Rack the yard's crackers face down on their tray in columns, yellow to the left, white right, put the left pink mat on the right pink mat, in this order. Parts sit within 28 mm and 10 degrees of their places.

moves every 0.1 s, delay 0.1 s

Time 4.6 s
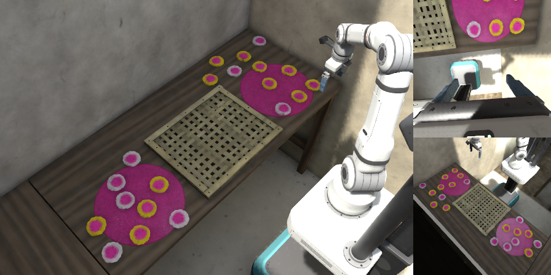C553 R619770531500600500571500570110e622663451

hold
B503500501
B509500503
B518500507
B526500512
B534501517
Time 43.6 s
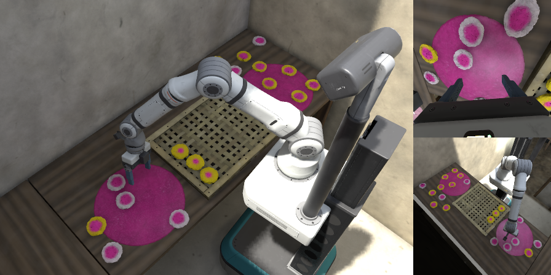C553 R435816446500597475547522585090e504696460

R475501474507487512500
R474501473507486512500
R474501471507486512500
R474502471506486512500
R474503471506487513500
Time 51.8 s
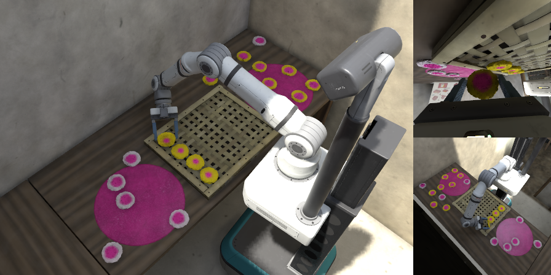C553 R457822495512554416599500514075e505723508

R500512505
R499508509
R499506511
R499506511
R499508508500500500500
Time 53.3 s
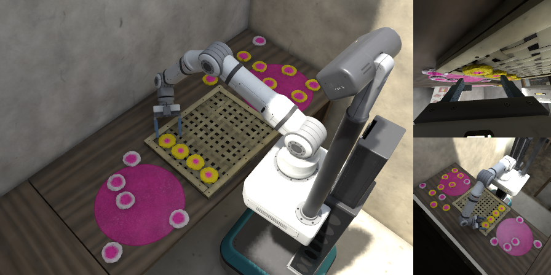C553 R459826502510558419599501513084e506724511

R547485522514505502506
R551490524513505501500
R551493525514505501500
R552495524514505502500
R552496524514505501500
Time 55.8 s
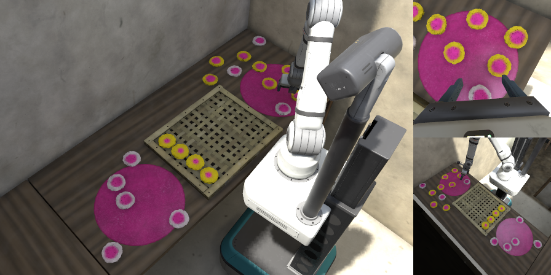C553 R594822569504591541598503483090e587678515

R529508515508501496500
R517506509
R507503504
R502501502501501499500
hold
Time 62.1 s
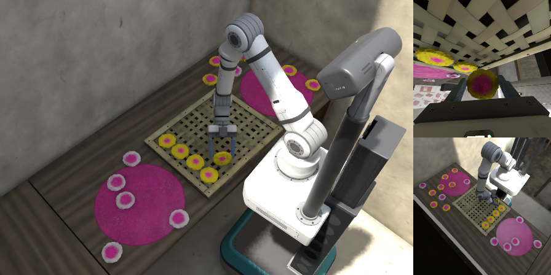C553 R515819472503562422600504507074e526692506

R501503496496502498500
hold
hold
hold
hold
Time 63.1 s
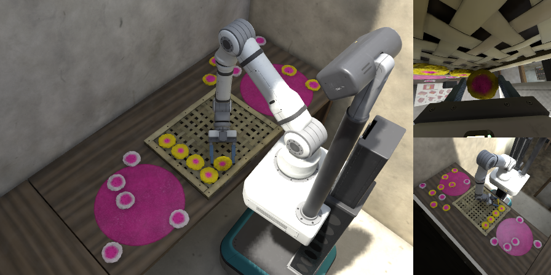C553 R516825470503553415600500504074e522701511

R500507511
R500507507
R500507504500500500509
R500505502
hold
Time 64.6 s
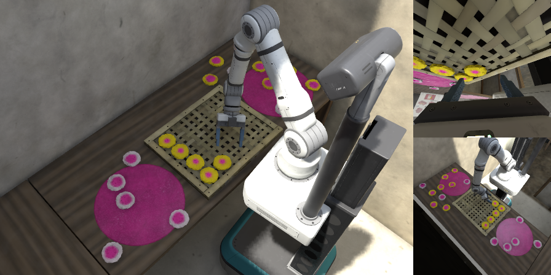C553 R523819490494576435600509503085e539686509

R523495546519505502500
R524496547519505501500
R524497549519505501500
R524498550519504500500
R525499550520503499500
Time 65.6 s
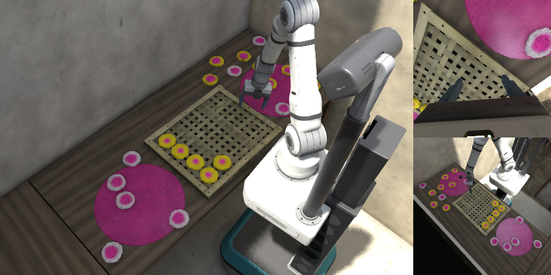C553 R548816541488599498599512497090e566673505

R525504551516500496500
R525504552516500496500
R525505551516500496500
R525506551516500496500
R525508551515500496500
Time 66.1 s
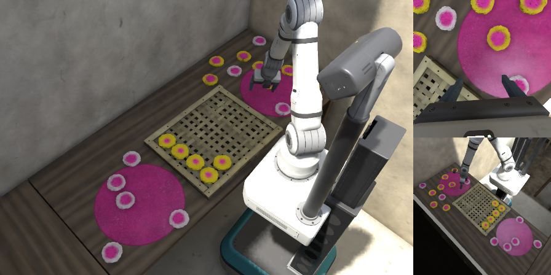C553 R560818568493596526600507500090e571676512

R524511549514499496500
R523513545513499496500
R520513539512499497500
R513510527508499498500
R507506515504500499500
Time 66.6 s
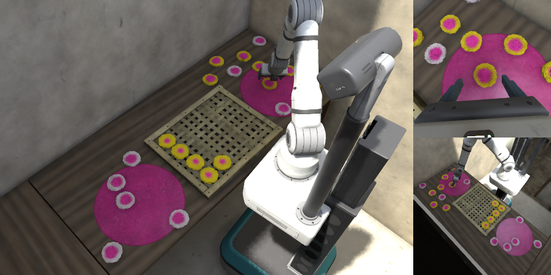C553 R571823590498589546600501502090e576685524

R503503506502500499500
R501501503
hold
hold
hold
R500504501505500500500
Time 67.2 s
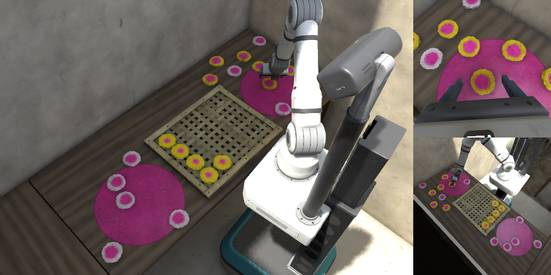C553 R573825594499587550600500503090e577688527

R500508503510500499500
R500513504514500499500
R500515503516500500497
R500517502515500501500
R500516501512500501500
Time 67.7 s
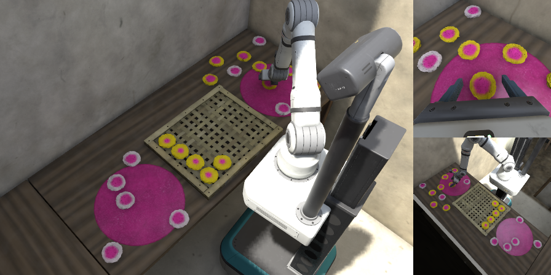C553 R573830596499576565600499503089e576694532

R500513500507500501500
R500509499
hold
hold
R500500500500500500497
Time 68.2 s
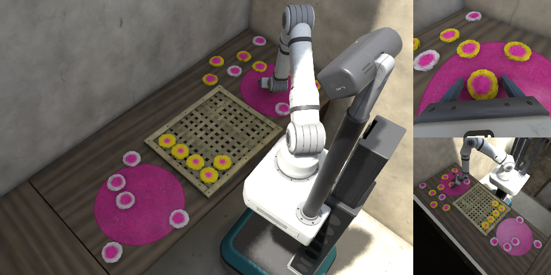C553 R573835596498568573600500502087e575703539

hold
hold
R500500500500500500497
hold
R500499500500500500497
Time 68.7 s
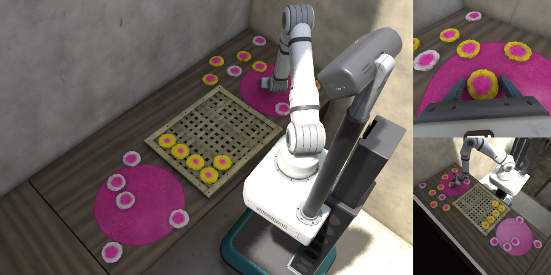C553 R573836596498568573600500502081e575703539

hold
R500500500500500500497
hold
R500500500500500500497
hold
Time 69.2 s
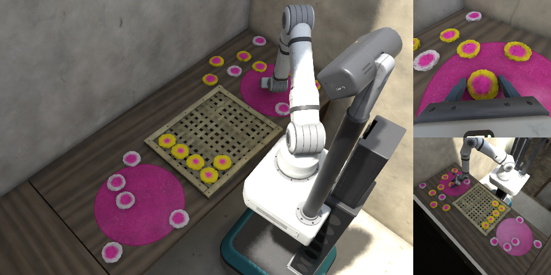C553 R573836596498568573600500502075e575703539

R500499500500500500497
hold
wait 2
R500496500
R500490498499501500500
R497478493497502501500
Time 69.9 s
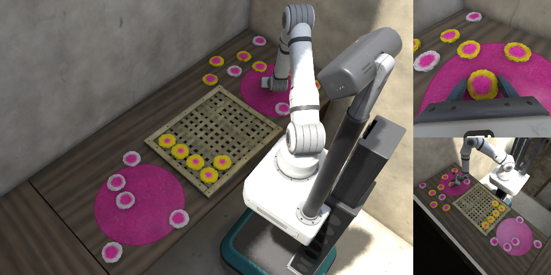C553 R573835596498568573600500502071e575702538

R492468487494502502500
R484465477491502503500
R478470466487501503500
R473477459485500504500
R471483456484500504500
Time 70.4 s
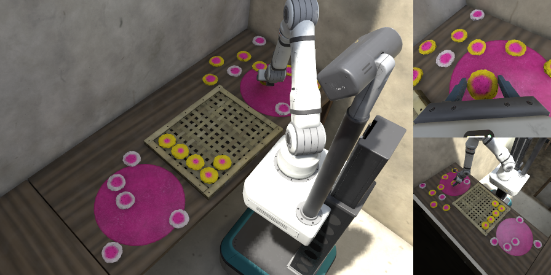C553 R565819584497579561600504499071e572685523

R471488455484500504500
R470491454483499504500
R470493454482498504500
R469495454482498503500
R469497454481498503500
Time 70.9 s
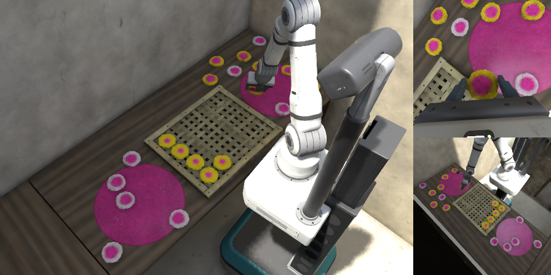C553 R550813560491593535599511498071e567673505

R469497454481498503500
R469497456481498503500
R470498457480497503500
R471500458480497502500
R473501459480497502500
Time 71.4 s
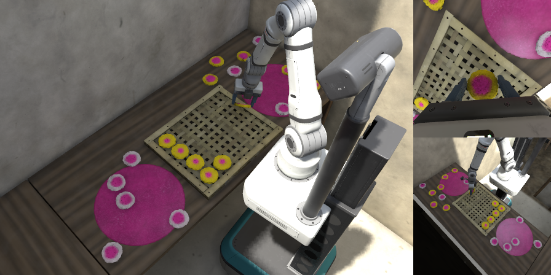C553 R535812536486599501599514497071e562670498

R474501460480497501500
R474501462480497500500
R475502463480497500500
R475503464480497500500
R476504465481496499500
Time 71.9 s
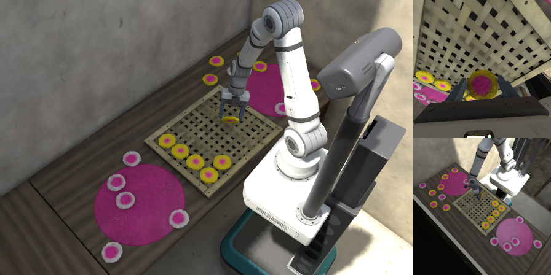C553 R523812517487594470599513497071e554673500

R477505466481496498500
R477506466481496498500
R478507467480496497500
R479508469480496497500
R480509470481497496500
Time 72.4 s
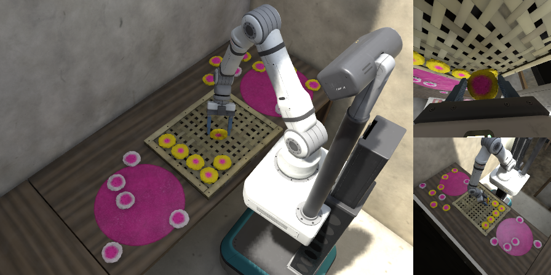C553 R511815498494579438600508501071e539683506

R482511473482498496500
R484512476483498496500
R489511484487499497500
R494507491491500498500
R498503495
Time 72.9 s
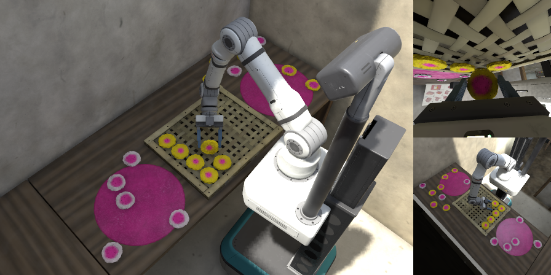C553 R502821485503555417600500504071e524699511

R500501498499500500500
R500500500
hold
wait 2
R500506501
R500512502
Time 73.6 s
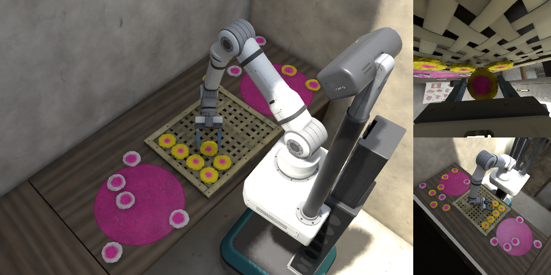C553 R501822484503553415600500504071e522702512

R500512506
R501508509
R501506511
R500506510
R499507507
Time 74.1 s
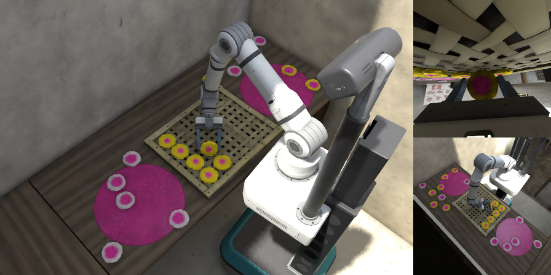C553 R502826487503553415600500504072e522706516

R500508504500500500509
R500505502
hold
hold
hold
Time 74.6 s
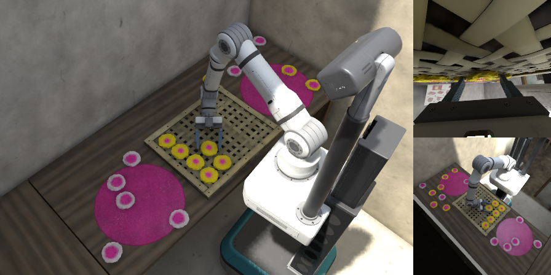C553 R501829490503553415600500504081e521709518

R500496500502499500500
R500492502505498502500
R501485507509497504500
R501481514513496506500
R501482522516497507500
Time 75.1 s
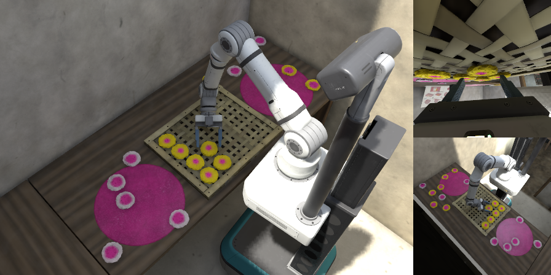C553 R501826491503559419600503506081e523703515

R500486528517498507509
R501489533518498506500
R500492535518498506500
R500494537518498506500
R501495539518498506500
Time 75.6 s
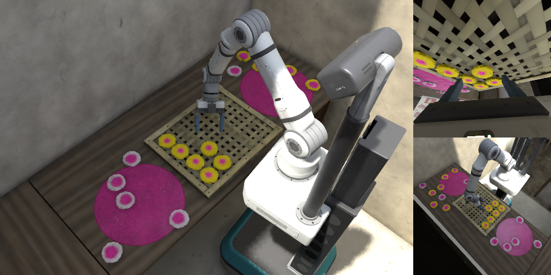C553 R501819506498581441598512513090e533689508

R501496541518498505500
R501497541518498505500
R500497543518498504500
R500498544518498504500
R500499545518497504500
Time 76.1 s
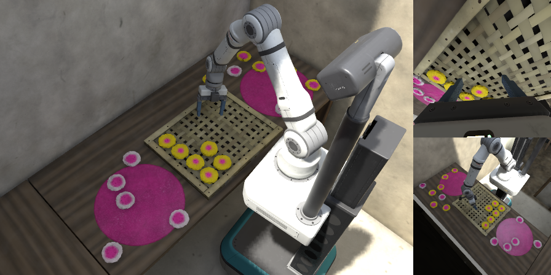C553 R501817528491595470596517522090e540683506

R501500546518497504500
R501500547519497503500
R501501548519497503500
R501502550518497503500
R501503552518496503500
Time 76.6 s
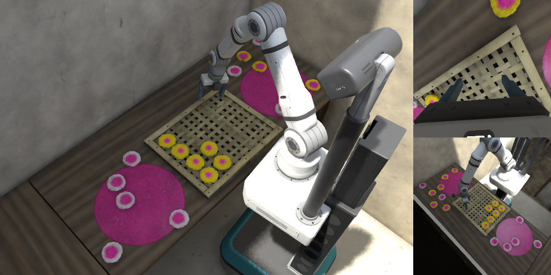C553 R501817550485599498594515532090e543682508

R501504552519496503500
R500505552519496502500
R500507553518496502500
R501509552517496502500
R501511547516496502500
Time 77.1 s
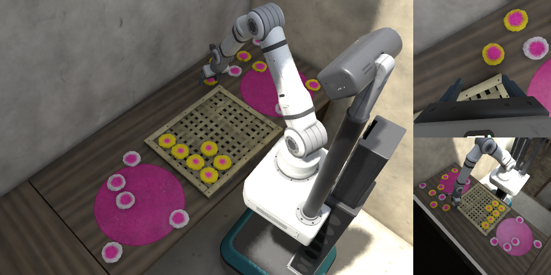C553 R501819581478592532590507543090e544689516

R501512540514496502500
R501509527509497501500
R502506515505499501500
R501502506
R500501502501500500500
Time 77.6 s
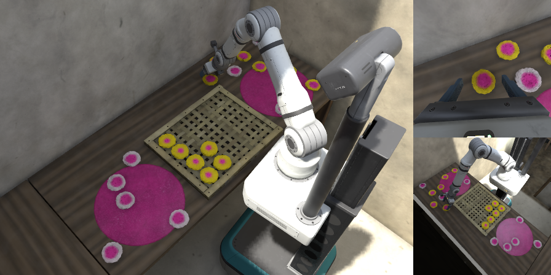C553 R501824598473584547587500549090e543697525

R500500500
hold
hold
hold
R499505501503500502500
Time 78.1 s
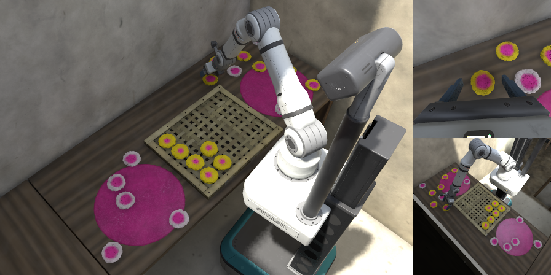C553 R501824599473583549587500549090e543697525

R498511502507500504500
R498517502511500506500
R498518502512500507497
R499518500510500506500
R500515500507500504500
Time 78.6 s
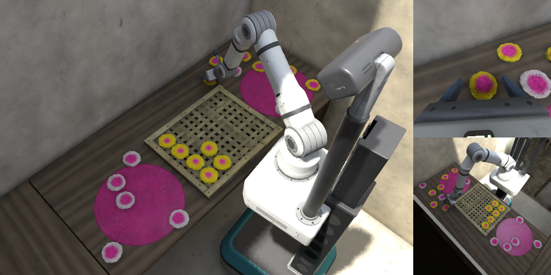C553 R500831600466572560587500549090e541703528

R500511500
R500508500
hold
R500501500500500500497
hold
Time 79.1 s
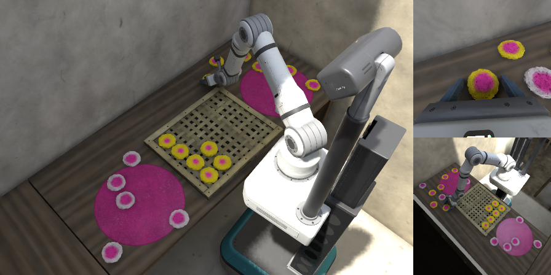C553 R500836600464568564587500549084e539709531

R501500500500500500497
hold
R500500500500500500497
hold
R500500500500500500497
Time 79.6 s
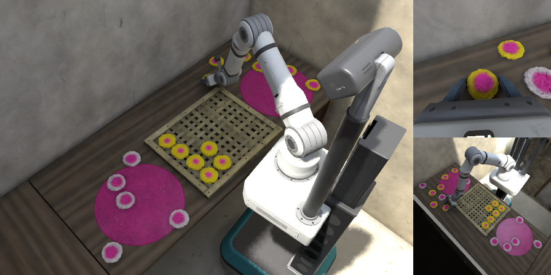C553 R500836600464568564587500549078e539709531

hold
R500499500500500500497
hold
R500499500500500500497
hold
hold
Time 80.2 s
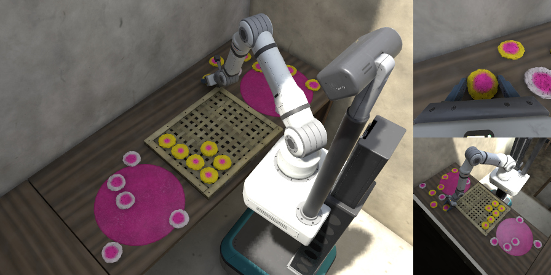C553 R500836600464568564587500549072e539709531

hold
R500495499500501500500
R500489498499501500500
R499476493495503500500
R498466487491505500500
R496463473487505500500
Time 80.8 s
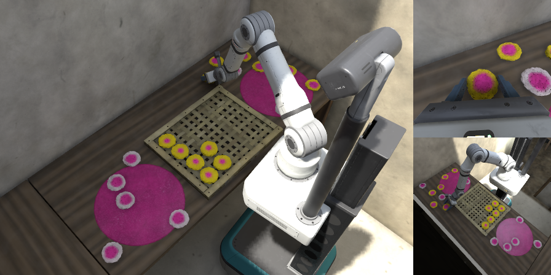C553 R500831599466570562588502547072e540704528

R495468461484505499500
R493475455482505498500
R492482452480504498500
R492488452480503498500
R492492453480503498500
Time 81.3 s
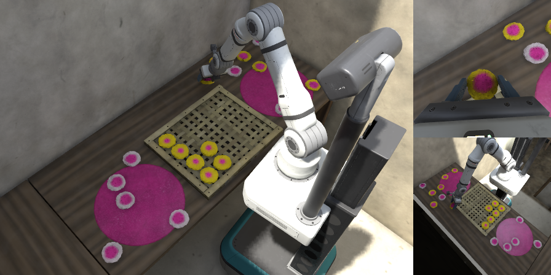C553 R497815577473588539593513536072e543686513

R492494454480503498500
R492496455480503498500
R493497456480503497500
R493498457480503497500
R493499458480502497500
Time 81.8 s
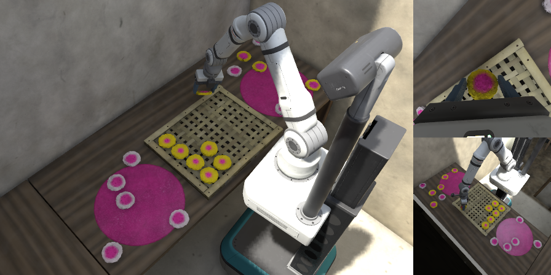C553 R493812553479597508595519524072e543681505

R493500459480502497500
R493502460480502496500
R493502461480502496500
R494502463480501496500
R494503464480501496500
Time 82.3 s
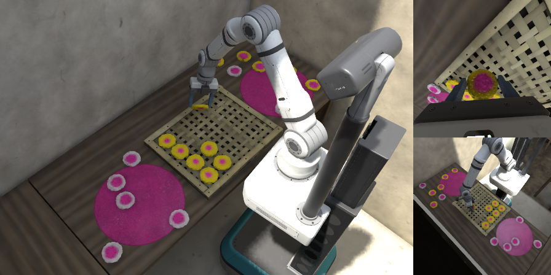C553 R490812532485595474597519514072e539682504

R494504465480501495500
R494504465480500495500
R495505466481500495500
R495506468481500494500
R495507470481500494500
